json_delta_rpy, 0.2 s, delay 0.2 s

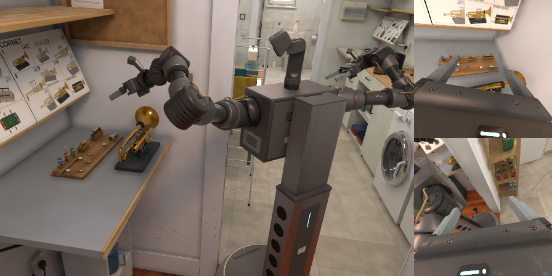R 196 -428 301, 32 81 -49, 87 -46 -18, 110. L 304 626 310, 73 43 -53, 52 -85 3, 110. Base. Camera -888 944 699, 78 -46 -43, -49 -87 5

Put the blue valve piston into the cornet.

{"left": {"position": {"x": 1.9, "y": 22.6, "z": -9.3}, "rotation": {"roll": -0.8, "pitch": 1.1, "yaw": 1.7}, "grip": 0.64}}
